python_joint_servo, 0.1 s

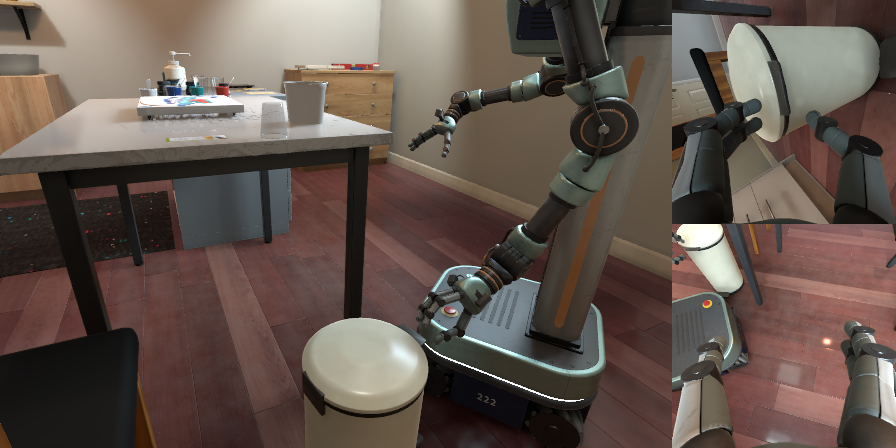R joints -16 46 90 96 -65 0, 399 -328 608, 26 70 -67, 94 -33 3, 126, tips 0 -75 146, 12 74 147, -12 74 147. L joints -33 -3 55 -111 -48 145, 128 373 375, 49 68 -55, -45 -34 -83, 49, tips 0 34 145, 12 -32 146, -12 -32 146. Torso joints 542. Camera -26 1046 896, 47 -79 -39, -86 -52 2
right.servo_j([-0.271, 0.807, 1.576, 1.681, -1.127, 0.002])
right.gripper.move(0.126)
right.move_thumb(0.000, -0.075, 0.146)
right.move_index(0.012, 0.074, 0.147)
right.move_middle(-0.012, 0.074, 0.147)
left.servo_j([-0.572, -0.045, 0.962, -1.942, -0.831, 2.523])
left.gripper.move(0.049)
left.move_thumb(0.000, 0.034, 0.145)
left.move_index(0.012, -0.032, 0.146)
left.move_middle(-0.012, -0.032, 0.146)
torso.move(0.542)

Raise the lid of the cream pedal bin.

right.servo_j([-0.270, 0.806, 1.575, 1.680, -1.127, 0.001])
left.servo_j([-0.502, -0.020, 0.910, -1.915, -0.812, 2.517])
left.move_index(0.012, -0.033, 0.146)
left.move_middle(-0.012, -0.033, 0.146)
